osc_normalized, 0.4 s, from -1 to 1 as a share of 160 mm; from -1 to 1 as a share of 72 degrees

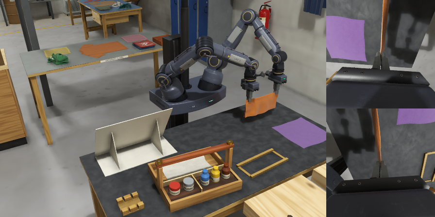R 397 175 181, 5 0 -100, 99 -10 5, 3. L 417 384 182, 5 0 -100, -99 10 -5, 2. Base. Camera 1599 -1103 1060, -76 43 -48, 51 86 -4

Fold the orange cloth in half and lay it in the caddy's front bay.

[0.152, -0.471, 0.009, -0.007, -0.029, -0.010, 0.93, 0.164, -0.474, 0.004, -0.006, -0.027, -0.010, 0.99, 0.000, 0.000, 0.000]
